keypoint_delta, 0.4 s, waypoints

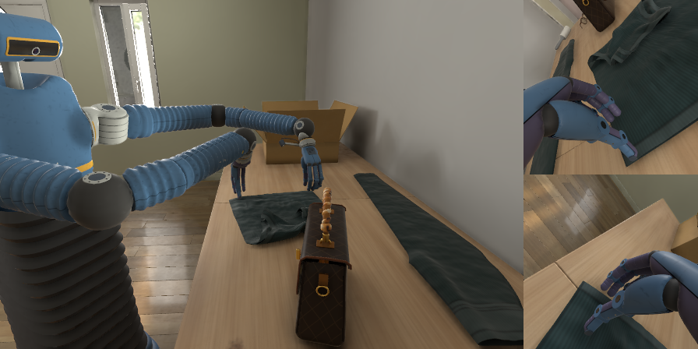R -96 422 1003, 2 100 -7, -22 7 97, 48, tips 15 10 144, 23 73 142, 6 73 142, -11 73 137. L 178 420 1066, 0 100 -3, -21 2 98, 48, tips 14 -10 144, 23 -73 142, 6 -73 142, -11 -73 137. Camera 1267, -1 33 94, 100 2 0

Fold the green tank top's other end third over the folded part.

R496502505502500496500501505t500500500i500499500m500499500r500499500 L502503506500500496498501505t500500500i500501500m500500500r500501500
